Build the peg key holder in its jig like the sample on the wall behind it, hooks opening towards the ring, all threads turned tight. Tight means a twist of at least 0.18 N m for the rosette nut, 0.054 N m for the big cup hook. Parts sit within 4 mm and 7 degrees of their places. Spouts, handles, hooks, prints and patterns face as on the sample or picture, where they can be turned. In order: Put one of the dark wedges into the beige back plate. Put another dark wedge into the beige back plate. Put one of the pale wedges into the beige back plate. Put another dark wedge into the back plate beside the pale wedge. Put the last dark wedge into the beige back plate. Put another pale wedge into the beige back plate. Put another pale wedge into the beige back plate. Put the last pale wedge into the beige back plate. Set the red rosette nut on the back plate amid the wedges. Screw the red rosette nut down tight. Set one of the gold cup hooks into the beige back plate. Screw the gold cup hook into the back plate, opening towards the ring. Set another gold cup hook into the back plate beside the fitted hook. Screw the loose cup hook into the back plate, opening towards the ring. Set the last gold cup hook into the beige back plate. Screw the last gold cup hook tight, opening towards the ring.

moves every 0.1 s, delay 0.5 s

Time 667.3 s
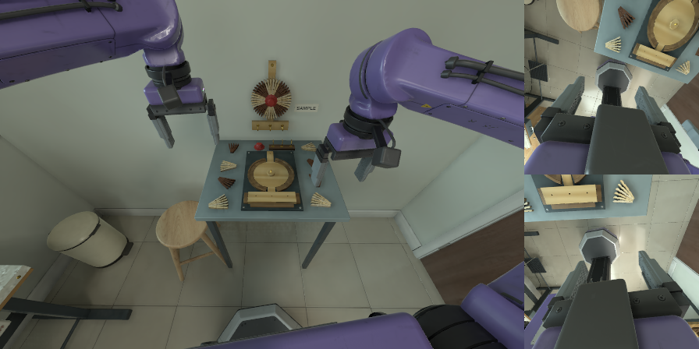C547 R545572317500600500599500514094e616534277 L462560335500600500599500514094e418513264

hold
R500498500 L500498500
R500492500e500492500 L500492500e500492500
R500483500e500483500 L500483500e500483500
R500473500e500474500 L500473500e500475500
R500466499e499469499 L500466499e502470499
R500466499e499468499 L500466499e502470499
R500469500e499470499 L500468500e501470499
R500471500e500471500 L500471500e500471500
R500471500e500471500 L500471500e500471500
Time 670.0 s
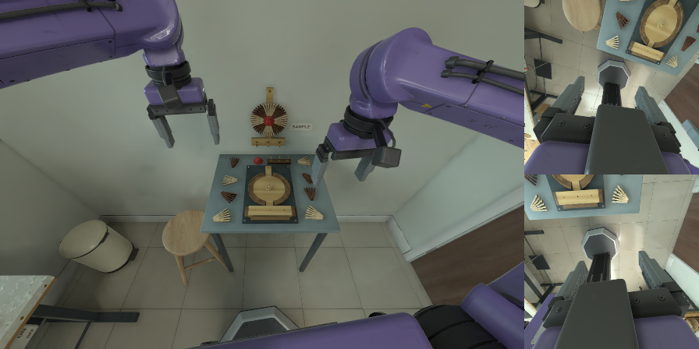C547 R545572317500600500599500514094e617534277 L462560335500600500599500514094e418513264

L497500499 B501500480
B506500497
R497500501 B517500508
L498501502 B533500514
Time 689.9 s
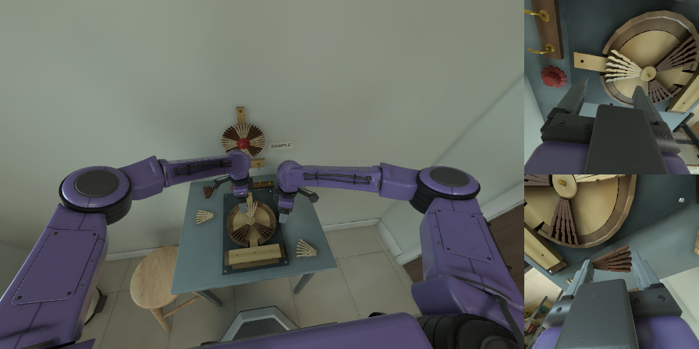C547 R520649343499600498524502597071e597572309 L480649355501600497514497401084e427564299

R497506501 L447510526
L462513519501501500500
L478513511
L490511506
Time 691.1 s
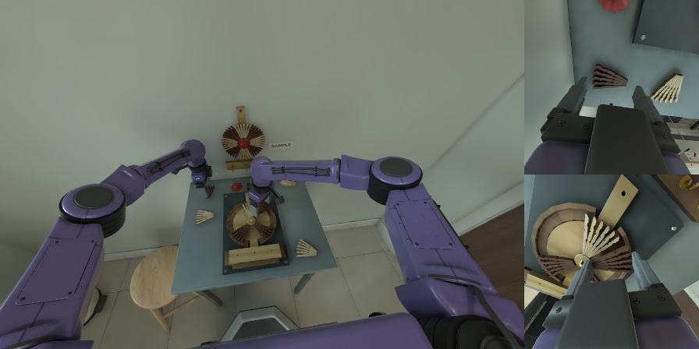C547 R501652349497600497560504580071e575572317 L438654375500600500511500401084e419574297

R497508496 L501511500
R497508496 L501513500
R497507496 L501513500
R498506497 L500510500
R499504498 L500508500
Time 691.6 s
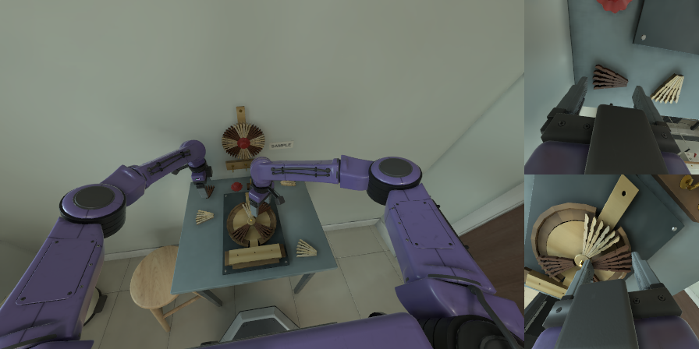C547 R501652348497600497560504580071e575572317 L438654375500600500511500401084e419575298

R500503499
R500501500500500500510 L499503499500500500460
R500501500500500500506 L500501500500500500460
R500500500 L500500500500500500460
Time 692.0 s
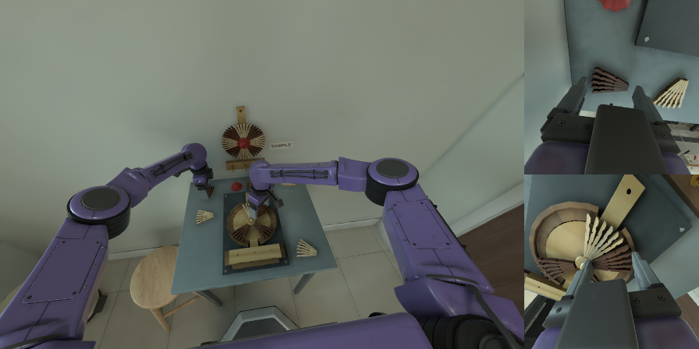C547 R500655347497600497560504580071e574573317 L439658375500600500512500401084e420577298

L500500500500500500490
R500499500 L500500500500500500490
R500495500 L500496500500500500490
R500490500 L500490499
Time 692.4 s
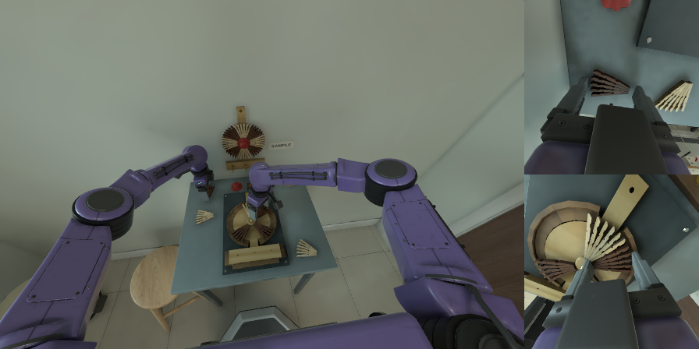C547 R500656347497600497560504580071e574574317 L439660375500600500512500401072e421578298

R500482500e503493500 L502482498500498500500
R501476501e504490499 L505476495500496500500e489484497
R505475506500503500500e506490498 L517473487500490499500e485478496
R511477513500506499500 L531474477499483499500e486472495
R521484526500511499500 L546480466499474499500e488468494
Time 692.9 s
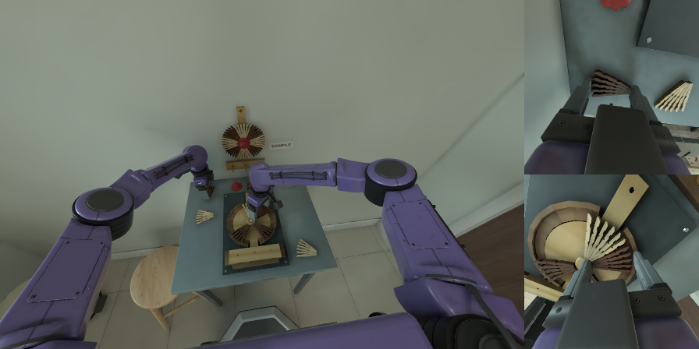C547 R500656347497600497560504580077e574574317 L439660375500600500512500401071e421578298

R530490539500516499507 L558488457498468499500e496469496
R540496552501521499500 L565494451498463499500e503469497
R546499560501524499500 L568498448498461499500e511472500
R550500564501526499500 L565500450498463499500
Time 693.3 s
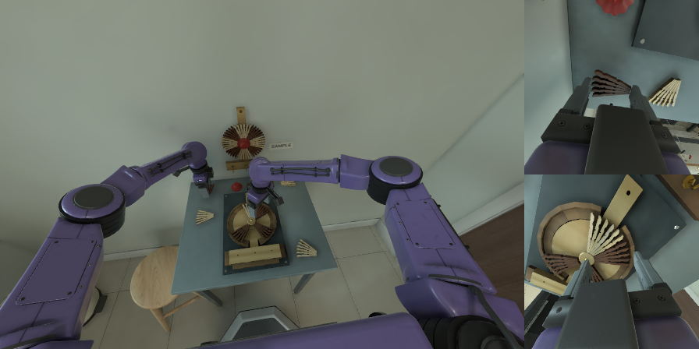C547 R500650347497600498560504580077e575571317 L440654374500600500516500401071e418574297

R551501565501527499500 L558502455497467499500
R548504562501526498500 L544505466498475499500
R543509556501523498500 L529508477498483499500
R534516544502518499500 L515509488499490499500
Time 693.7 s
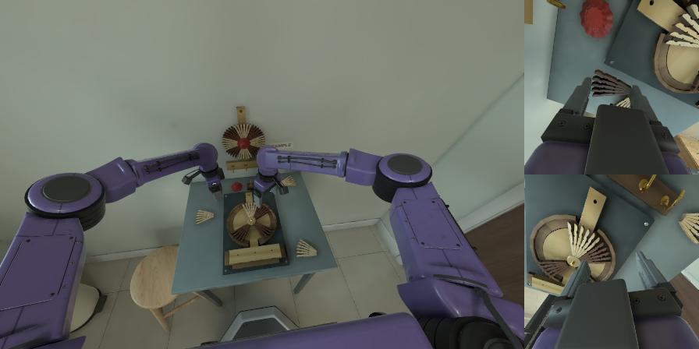C547 R508646358498600498571503570084e578569316 L456649363501600500545499411071e415563296

R525520532502513499500 L507509494
R514520519
R507518510501504499500 L501503499
hold
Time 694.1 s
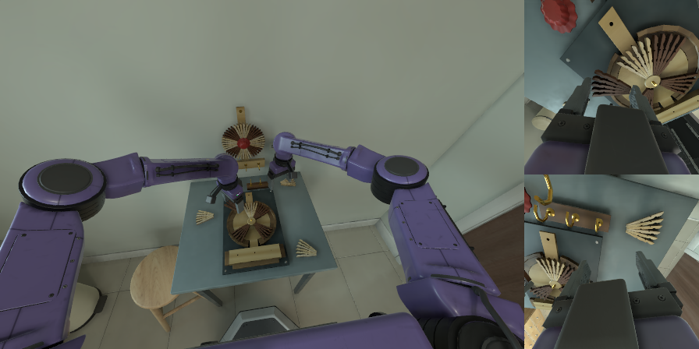C547 R523646378499600499588502547084e576571317 L475649349502600499575498434071e421556296

hold
R500502500
hold
hold
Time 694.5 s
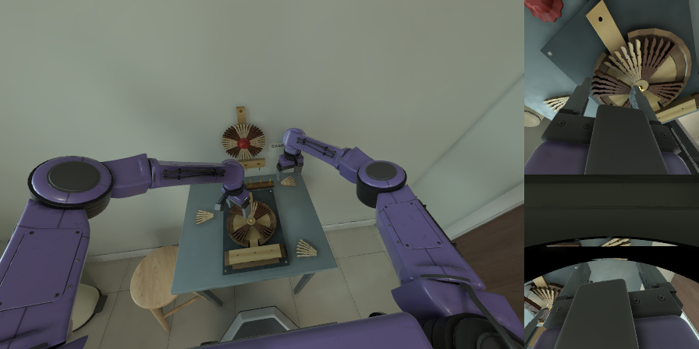C547 R533651390500600500595500531084e570576317 L479652345503600498580496440071e423556297

hold
R500502500 L501502500
R500504500 L502504499
R500508500500499500500 L503506498
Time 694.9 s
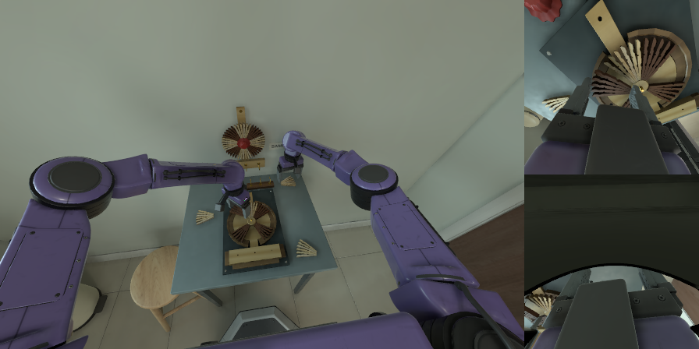C547 R533654391500600500595500530084e568578317 L479652345503600498580496440071e423556297

R500510500 L504507497
R500512500e498512498 L504508497
R499513499e497511499 L504508497
R499511500 L503507498
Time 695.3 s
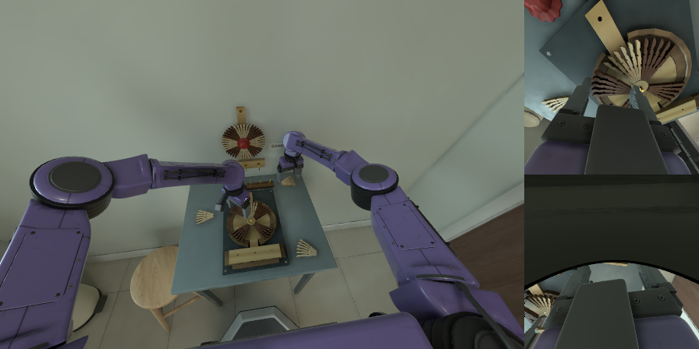C547 R533655391500600500595500530084e568578317 L479652345503600498580496440071e423556297

R500509500
L501503499
R500502500500500500460 L500501499500500500510
R500501500500500500460 L500501499500500500506
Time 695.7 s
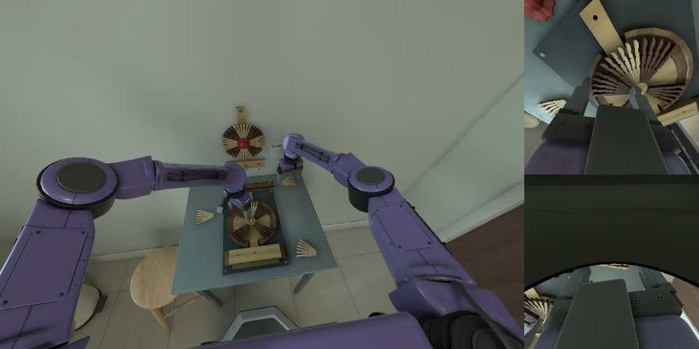C547 R533658391500600500595500531084e567580317 L480655345503600498580496440071e425557298

R500500500500500500490
R500500499500500500490
R500499499500500500490 L500499500
R500494500 L500496500
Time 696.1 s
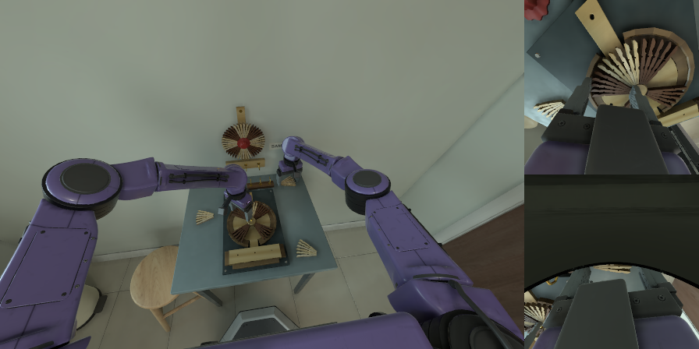C547 R533660391500600500595500531079e566582317 L481656344503600498580496440074e425558298

R500487500 L500492500
R500476500 L500487500
R500468499 L498483500500499500500
R499464496 L488482500500494501500e488489494
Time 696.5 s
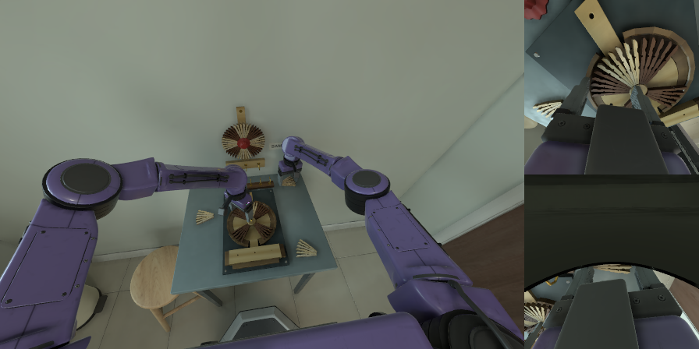C547 R533660391500600500595500531072e565583317 L481656344503600498580496440077e425558298

R496465491 L474484499500486501500
R489473479500502501500 L453488498500473502500
R482483465500503501500e530481496 L435494497500462502507
R475491451499505501500e532483493 L423500497500455502500e461481478
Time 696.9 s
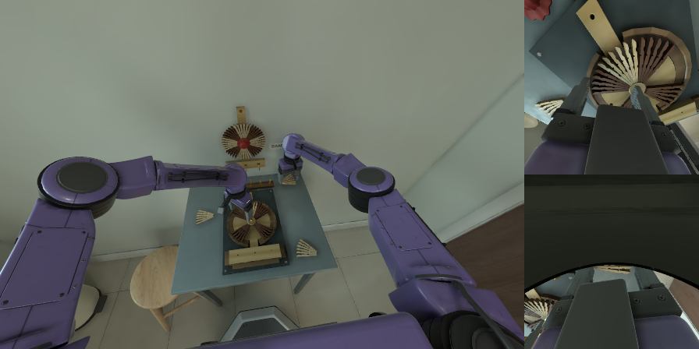C547 R533656391500600500595500531072e567581317 L481654344503600498580496440077e425557297

R470496440499505501500e530484493 L421505496501454502500e462486478
R466498432499506502500e525483493 L431510497501459502500e469493482
R464500427499507502500e520484493 L446513497501468501500
R464501426499507502500e512485495 L467513498500480501500
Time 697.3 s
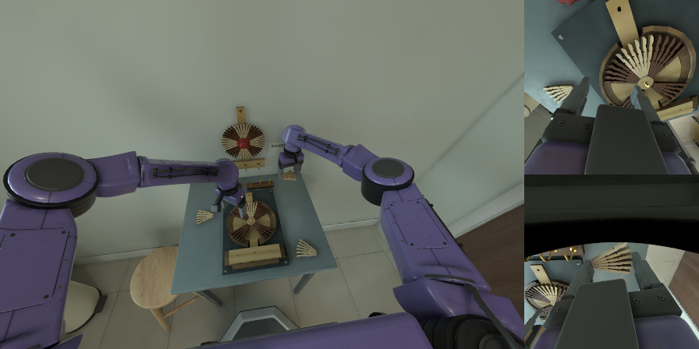C547 R531646387500600501595500530072e572573317 L472649344502600499589498455078e420552295

R465503428498507501500e505488497 L483511499
R468507435498506501500
R473512444498505501500
R480516459499503501500
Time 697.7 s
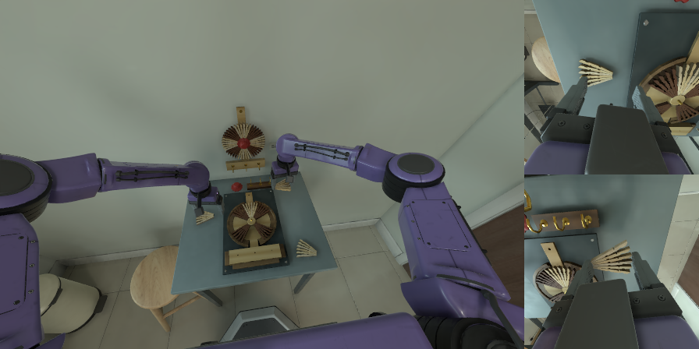C547 R522644369499600501597501524072e582568315 L449651343501600500600499502084e409547288

R486517473500502501500
R493516485
R497513493
hold
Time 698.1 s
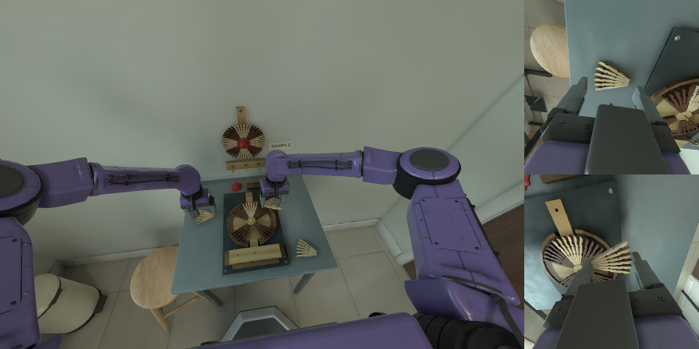C547 R511645347497600500599502517072e585563314 L442654343500600500599500515084e405548287

hold
hold
hold
R499503499 L500502500
